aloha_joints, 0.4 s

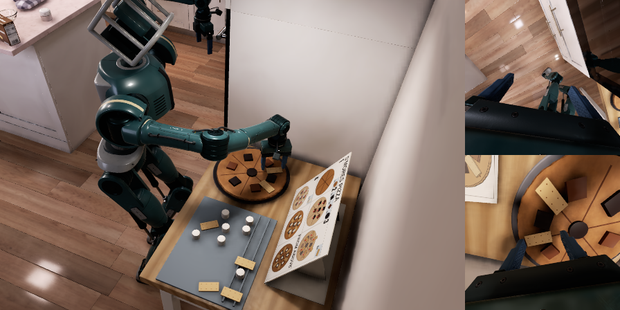R joints 93 15 -108 66 -80 75 -53, 559 -87 62, 0 0 -100, -98 -21 0, 69. L joints 47 131 -37 127 122 -86 40, 221 444 264, 1 0 -100, 52 -85 0, 110. Torso joints 409. Base. Camera 458 -1181 1176, -4 71 -70, 100 8 3
[0.812, 2.286, -0.638, 2.224, 2.121, -1.508, 0.700, 1.00, 1.623, 0.270, -1.892, 1.156, -1.395, 1.314, -0.932, 0.63, 0.409, 0.000, 0.000, 0.000]

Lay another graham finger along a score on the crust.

[0.812, 2.286, -0.638, 2.224, 2.121, -1.508, 0.700, 1.00, 1.689, 0.601, -1.935, 1.588, -1.469, 1.279, -0.875, 0.63, 0.409, 0.000, 0.000, 0.000]
